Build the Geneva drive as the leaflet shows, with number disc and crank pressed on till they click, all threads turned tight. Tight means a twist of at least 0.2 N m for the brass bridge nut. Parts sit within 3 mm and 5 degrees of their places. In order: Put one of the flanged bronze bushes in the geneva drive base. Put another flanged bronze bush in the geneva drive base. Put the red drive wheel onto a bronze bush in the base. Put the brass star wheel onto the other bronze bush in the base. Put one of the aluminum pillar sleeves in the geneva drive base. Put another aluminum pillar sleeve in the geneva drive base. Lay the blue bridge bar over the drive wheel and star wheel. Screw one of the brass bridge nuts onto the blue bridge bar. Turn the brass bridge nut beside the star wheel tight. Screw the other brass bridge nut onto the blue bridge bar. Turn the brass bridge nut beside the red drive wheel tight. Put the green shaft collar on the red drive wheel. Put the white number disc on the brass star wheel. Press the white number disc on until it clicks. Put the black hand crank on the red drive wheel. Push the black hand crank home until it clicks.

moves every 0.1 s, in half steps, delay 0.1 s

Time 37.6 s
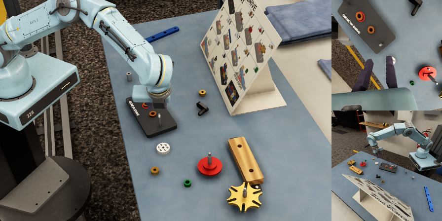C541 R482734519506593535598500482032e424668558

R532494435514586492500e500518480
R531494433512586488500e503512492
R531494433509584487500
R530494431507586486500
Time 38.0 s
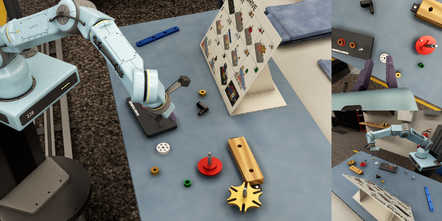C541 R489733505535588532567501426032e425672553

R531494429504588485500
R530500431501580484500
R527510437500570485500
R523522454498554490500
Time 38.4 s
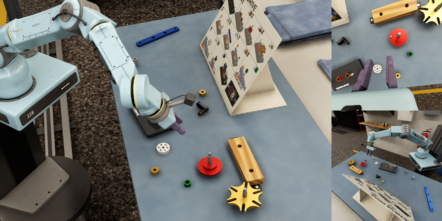C541 R496732490557582507511501401032e427674555

R518528477498528495500
R511524491497510499500
hold
R501502502
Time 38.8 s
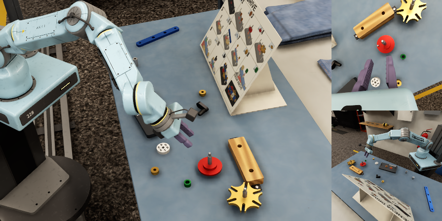C541 R500737483561579491485501401032e430679557

hold
hold
hold
R504506500499500498490
R511516500
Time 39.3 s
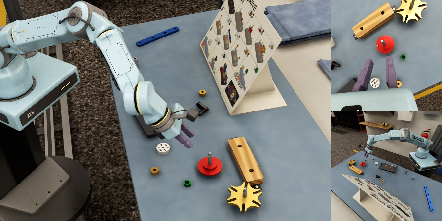C541 R500737483560579491485500401032e430679557

R517528499e513530499
R523534496498500501500e514538496
R527538497
R526536495
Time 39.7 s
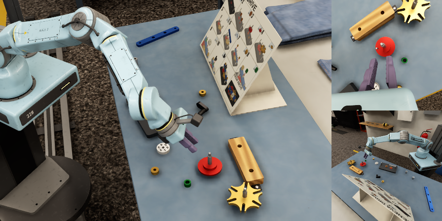C541 R504742483561579490485499401022e432684556

R527534497
R527534497
R524532496
R522528495
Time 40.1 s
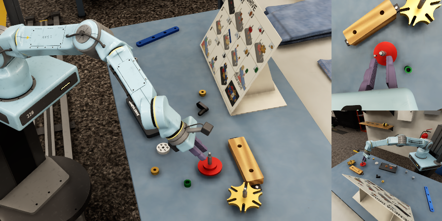C541 R510750482561579490485499401022e433693553

R517522499
R510514502
R505504502499500498500
hold
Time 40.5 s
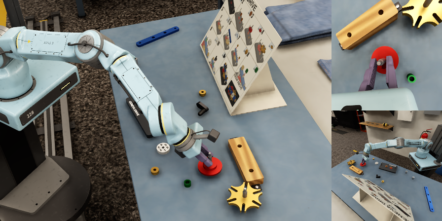C541 R513755482561579490485499401022e434699551

hold
hold
hold
R500500500500500500479
hold
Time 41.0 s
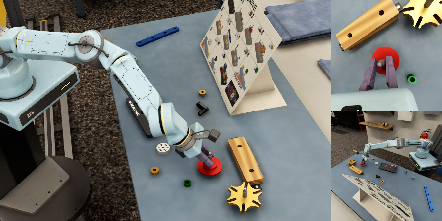C541 R514755482561578490485499401022e434699551

hold
hold
hold
hold
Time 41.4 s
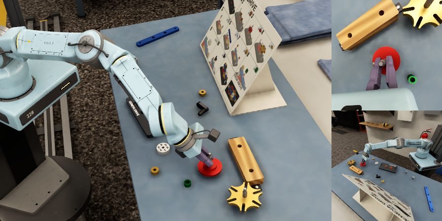C541 R514755482561578490485499401011e434699551

R500492500
R499476498
R495452509500498500500
R485428524500496500500
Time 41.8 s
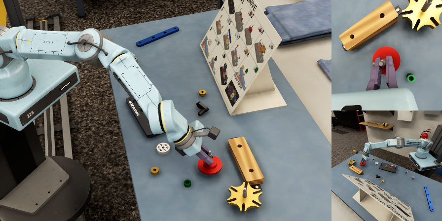C541 R513752482561578490485499401011e434698551

R472418546500492500500e498418554
R457426570500486500500
R448442583501484502500
R441460597501480502500
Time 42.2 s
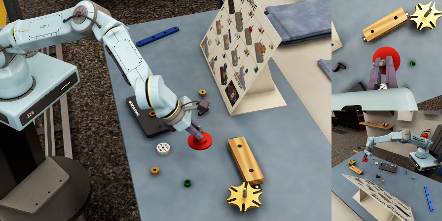C541 R506736493562578494493499400011e432681562

R434478607501478502500
R432492612501478502500e462418572
R429498615501476502500e457426566
R428502616501476502500e452428559
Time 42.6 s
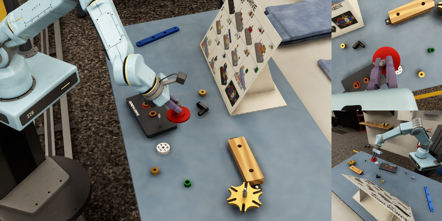C541 R492731516562578504509498400011e425660578

R428502616501476502500e449434552
R426516617501476502500e449442547
R429532614501476502500e457458537
R441550593502480499500e480480524
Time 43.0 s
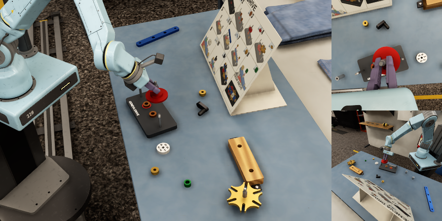C541 R476733542560579515526499403011e414645589

R457560566502486499500
R477554537
R491538515
R498520501
